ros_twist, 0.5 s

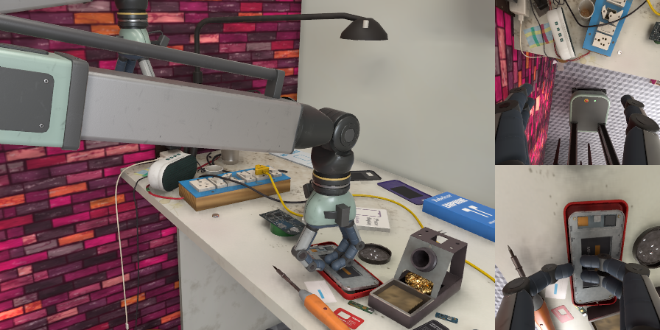R 715 -285 11, 2 -1 -100, 94 -35 3, 8, tips 0 -14 129, 12 11 131, -12 11 131. L 635 173 239, 0 0 -100, 0 -100 0, 126, tips 0 75 145, 12 -74 147, -12 -74 147. Camera 148 -692 440, 64 69 -34, 73 -68 1

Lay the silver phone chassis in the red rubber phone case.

right_twist: {linear: {x: 0.000, y: 0.000, z: 0.000}, angular: {x: 0.00, y: 0.00, z: 0.00}}
right_gripper: {position: 0.018}
right_thumb: {thumb_x: 0.000, thumb_y: -0.021, thumb_z: 0.008}
right_index: {index_x: 0.000, index_y: 0.023, index_z: 0.008}
right_middle: {middle_x: 0.000, middle_y: 0.023, middle_z: 0.008}
left_twist: {linear: {x: 0.000, y: 0.000, z: 0.000}, angular: {x: 0.00, y: 0.00, z: 0.00}}
left_gripper: {position: 0.126}
left_thumb: {thumb_x: 0.000, thumb_y: 0.000, thumb_z: 0.000}
left_index: {index_x: 0.000, index_y: 0.000, index_z: 0.000}
left_middle: {middle_x: 0.000, middle_y: 0.000, middle_z: 0.000}
